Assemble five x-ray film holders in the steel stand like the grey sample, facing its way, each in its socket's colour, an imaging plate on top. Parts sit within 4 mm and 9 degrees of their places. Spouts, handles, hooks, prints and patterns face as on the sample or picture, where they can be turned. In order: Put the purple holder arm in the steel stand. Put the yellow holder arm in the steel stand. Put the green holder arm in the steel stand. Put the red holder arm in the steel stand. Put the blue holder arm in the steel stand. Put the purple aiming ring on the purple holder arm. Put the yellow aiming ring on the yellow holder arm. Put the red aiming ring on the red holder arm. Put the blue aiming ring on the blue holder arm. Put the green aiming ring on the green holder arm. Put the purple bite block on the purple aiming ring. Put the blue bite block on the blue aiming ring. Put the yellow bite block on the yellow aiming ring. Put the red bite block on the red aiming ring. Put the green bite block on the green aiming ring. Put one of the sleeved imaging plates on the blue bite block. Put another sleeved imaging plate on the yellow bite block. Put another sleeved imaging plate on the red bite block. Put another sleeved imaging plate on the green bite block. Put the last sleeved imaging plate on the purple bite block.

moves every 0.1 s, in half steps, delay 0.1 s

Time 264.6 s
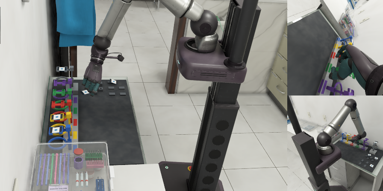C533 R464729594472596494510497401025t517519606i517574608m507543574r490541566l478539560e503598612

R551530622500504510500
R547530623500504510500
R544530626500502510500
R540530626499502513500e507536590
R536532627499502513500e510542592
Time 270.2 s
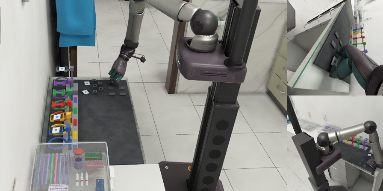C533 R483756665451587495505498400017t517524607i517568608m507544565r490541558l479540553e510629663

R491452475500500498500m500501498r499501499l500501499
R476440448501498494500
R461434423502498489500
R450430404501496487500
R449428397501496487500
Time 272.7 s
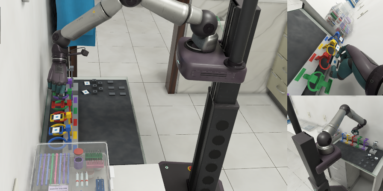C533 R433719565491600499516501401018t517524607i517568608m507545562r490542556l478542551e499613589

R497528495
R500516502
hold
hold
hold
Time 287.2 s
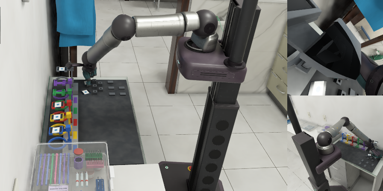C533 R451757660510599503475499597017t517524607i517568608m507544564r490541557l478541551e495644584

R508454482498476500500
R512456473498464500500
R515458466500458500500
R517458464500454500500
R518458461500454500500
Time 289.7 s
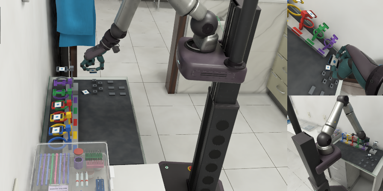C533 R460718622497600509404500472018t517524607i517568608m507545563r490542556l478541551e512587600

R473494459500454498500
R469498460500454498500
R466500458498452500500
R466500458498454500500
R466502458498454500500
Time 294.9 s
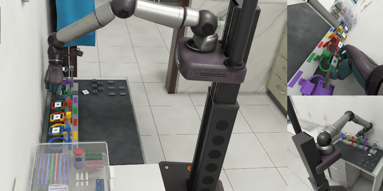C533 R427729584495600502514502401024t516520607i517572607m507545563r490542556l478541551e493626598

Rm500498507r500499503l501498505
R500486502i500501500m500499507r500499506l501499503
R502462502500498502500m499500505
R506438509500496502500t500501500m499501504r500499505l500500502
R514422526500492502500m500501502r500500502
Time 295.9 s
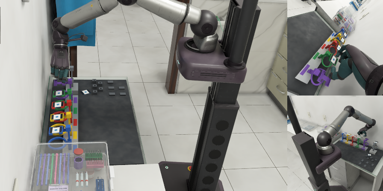C533 R432715596491600500523502403025t517519607i516575607m506544574r490540566l478539559e497613602

R554528615497476505500
R551544612497476505500
R551560610497478505500
R547570604495478505500
R546576600495478505500
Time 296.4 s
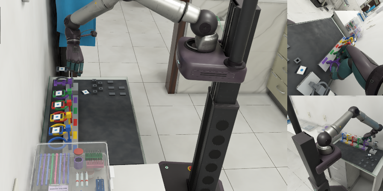C533 R443722621487599496540501408025t517520607i516575607m506544574r490540566l479539559e496615615

R539586584495478505500
R527598558497480505500
R517600531499484504500e492586537
R509590512499490504500
R503574503
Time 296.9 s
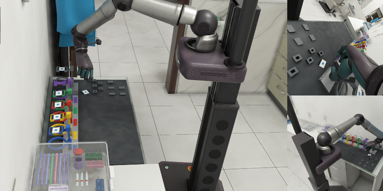C533 R450741636485598490553500415025t517520607i516575607m506544574r490540566l479539559e493631626

R502564502500498502500
R502548500
R502528500
hold
hold
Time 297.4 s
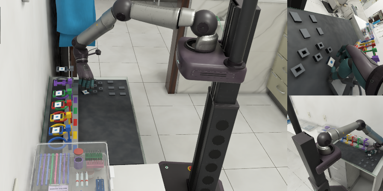C533 R450754637484598490555500417025t517520607i516575607m506544574r490540566l479539559e493642629

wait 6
R502498498
hold
hold
hold
R502500500
hold
hold
R502508500
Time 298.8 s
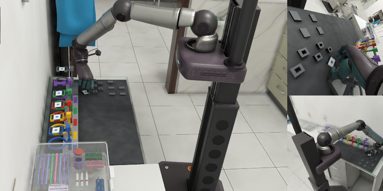C533 R450754637484598490555500417025t517520607i516575607m506544574r490540566l479539559e493642628

R504518499
R504526499498500500500
R504524499
R504518499
R502508500500500500500
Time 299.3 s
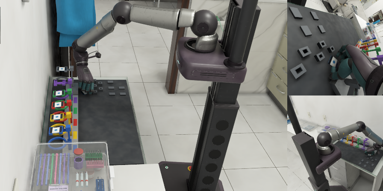C533 R450758637484598489555500417025t517520607i516575607m506544574r490540566l479539559e493646629

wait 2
Ri500500501
hold
R502502502t500504500i500496501
hold
Ri500496501
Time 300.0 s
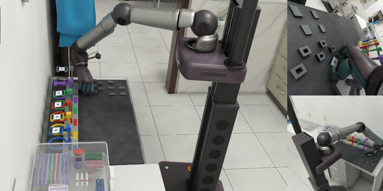C533 R450759636484598489555499417024t517520607i516574607m506544574r490540566l479539559e493647629

Rt501503500i501495501
hold
Rt500502500i500500501
Rt500502500i500501500
Rt500502500
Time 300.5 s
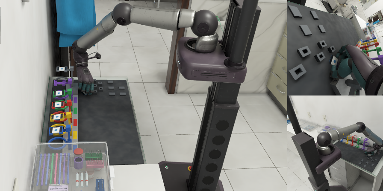C533 R451758636485598489555499417018t517525607i517572608m506544574r490540566l479539559e493647629

Rt500502500
Rt500499499i500498500
Rt500501499i500495500m500500498r500500498l500500499
Rt500502499i501495499m500500497r500500497l500500497
Rt500503499i501495499m500500497r500500497
Rt500504499i501494499m500500497r500500497l501500497
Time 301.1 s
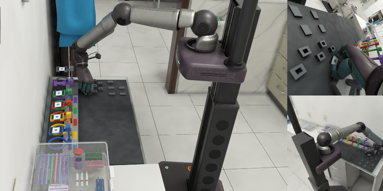C533 R450759636484598489555499417016t517527606i517572607m506544572r490540564l478539557e493647629

Rm500500497r500500497
Rt501505498i501493498m500500497r500500497l501501498
Rt500506498i501492498m500500497r500500497l500501498
Rm500500497l500500498
R502500502m500500497r500501497l500500498
R502494502m500500497l500501498
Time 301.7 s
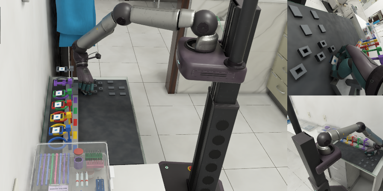C533 R450759636484598489555499417016t517527606i517572607m506544566r490540560l479540554e493647629

R502482502t501506498m500501498
R502460502502504500500t501505498i501493498m500501498r500501499l500501499
R502436500502506500500t500503499i500496499r500501499l500501499
R500408498502510498500t500502499i501497499m500500501r500502499
R499388494501514496500r500501500l501500501e505404487
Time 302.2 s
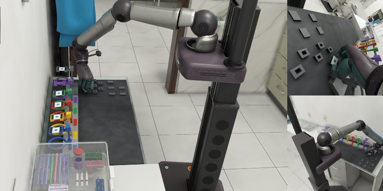C533 R450753637484598490554500416017t518526606i517571607m506545563r490541557l478542551e493641628

R491380486501518496500t500503499
R480384474503520493500i500497499m500500501r500500501
R464396455503522493500
R449408437503524493500
R438424423503526493500
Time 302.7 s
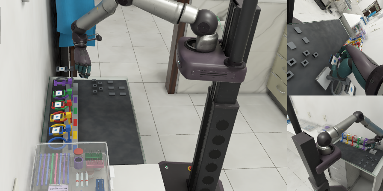C533 R447730633487599494543500410017t517526606i517571607m506545565r490542557l479542552e495621623

R430442415501526494500
R425466408501526494500
R422486406501526494500
R430504415501524494500t500504499
R444518430501518496500
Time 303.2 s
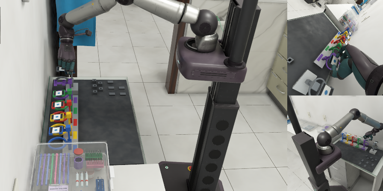C533 R432719615491600497525500403017t517526606i517571607m506545565r490542558l479542552e494619614

R464532457500512498500i501496499
R483540479500506500500t500505498i501495498m500500499r499500499l500500499
R497532495i501496499
Rt500503499i500497499
Rl500500501
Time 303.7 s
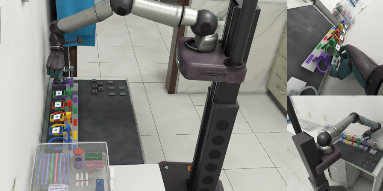C533 R424725606494600499516500401017t517526606i517571607m506545564r490542557l478542552e492629611

Rm500500501r500500501
hold
hold
hold
R501500504497504507500
R501500506496508511500
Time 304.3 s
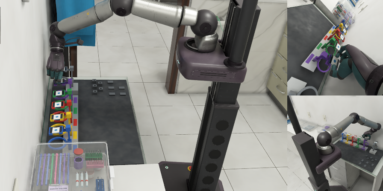C533 R424726606493600498516500401017t517526606i517571607m506545565r490542558l478542552e492629611

R502500508496506511500
hold
hold
hold
hold
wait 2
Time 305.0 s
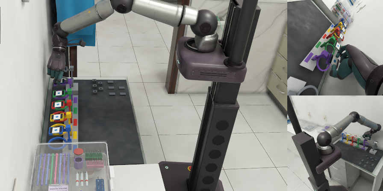C533 R424726607488599497513498401017t517526606i517571607m506545565r490542558l478542552e493626612

R504500499500502500500
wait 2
R502500500
R502502500e500504508
R502506502502500500500
R502510502504500501500
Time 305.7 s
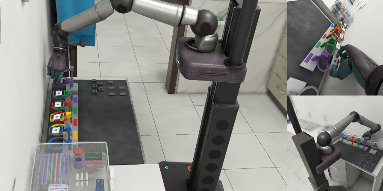C533 R424727606488599497512499401017t517526606i517571607m506545565r490542558l478542552e493626612

R502514502506502501500
R504518501
R504518501
hold
Rt500504499i501496499
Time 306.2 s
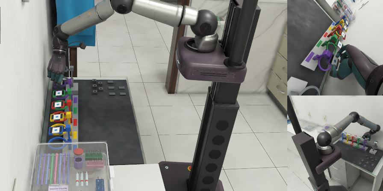C533 R424729606487599500511501401017t517526606i517571607m506545565r490542558l478542552e492627611

Rt500505499i501495499m500500499r500501499l501500499
Ri501494498
Rt501506498i501493498r500501498l500500499
Rt501507498m500500499
Ri501492497
hold
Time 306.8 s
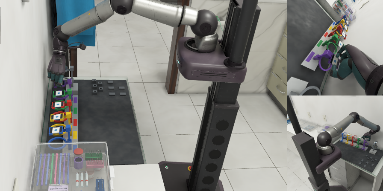C533 R424730606487599500511502401017t517526606i517571607m506545563r490543556l478542551e492627611

hold
Rt501504499i501496499
R502498502t500501500i500500501
Rt500498500i500502500
Rt499496500i499504500
hold
Rt500496500i500502500m500500501r500499501l500500501
Rt500497500m500499505r500498503l501498503
